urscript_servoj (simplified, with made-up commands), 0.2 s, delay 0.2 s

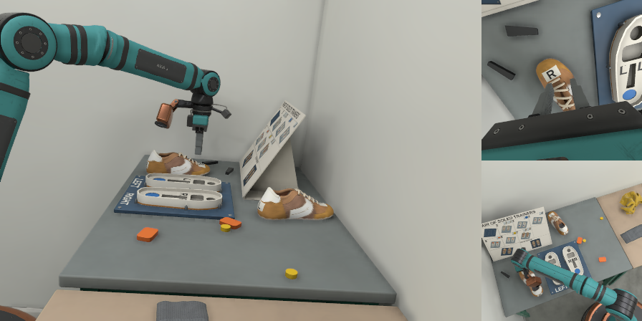R joints -32 13 89 0 78 -136, 679 388 89, -1 0 -100, -21 -98 0, 33. Camera 461 -898 394, 27 93 -24, 96 -25 10
servoj([-0.5605, 0.2349, 1.5491, 0.0016, 1.3601, -2.3660])
rq_move(179)

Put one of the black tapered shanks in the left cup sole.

servoj([-0.6303, 0.3939, 1.3628, 0.0027, 1.3829, -2.7830])
